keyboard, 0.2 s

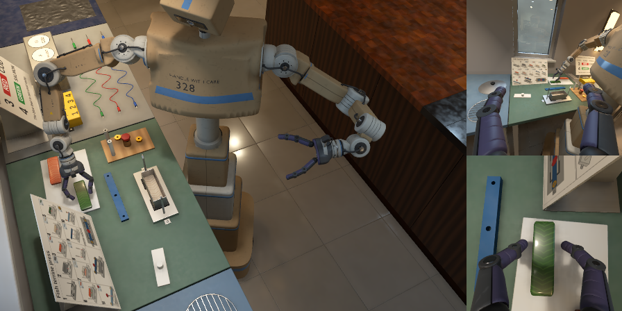R -581 1471 962, 20 88 -42, -90 0 -43, 56, tips 0 -36 146, 0 36 147. L 205 1079 864, -99 14 -10, -13 -19 97, 126, tips 0 75 146, 0 -74 147. Base. Camera 1528, 2 78 62, 100 -3 0

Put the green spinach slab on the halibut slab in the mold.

R> d4 f10 s4 x1
